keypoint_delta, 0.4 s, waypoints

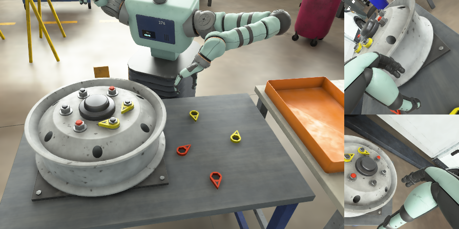R -263 314 1012, 0 100 0, -34 0 -94, 81, tips 13 -10 103, 18 89 104, 3 90 105. L 78 621 924, 0 100 0, 92 0 39, 55, tips 13 -6 104, 18 -73 105, 4 -73 106. Base. Camera 783, 3 63 77, 100 -4 0

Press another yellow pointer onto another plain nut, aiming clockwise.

R500500500 L539560527509500467489500536t500500500i500500500m500500500 B500500500
